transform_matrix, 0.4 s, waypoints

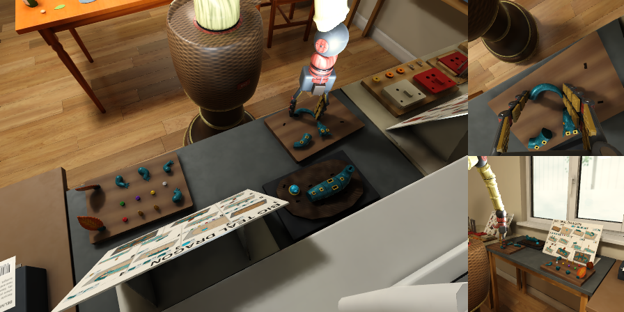R 470 75 36, 0 0 -100, 58 82 0, 78. Camera 806 -441 694, -43 27 -86, 56 83 -2
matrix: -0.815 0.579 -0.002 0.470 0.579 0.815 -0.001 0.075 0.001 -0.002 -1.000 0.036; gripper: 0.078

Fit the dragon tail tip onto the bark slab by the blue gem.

matrix: -0.815 0.579 -0.002 0.470 0.579 0.815 -0.001 0.074 0.000 -0.002 -1.000 0.051; gripper: 0.069
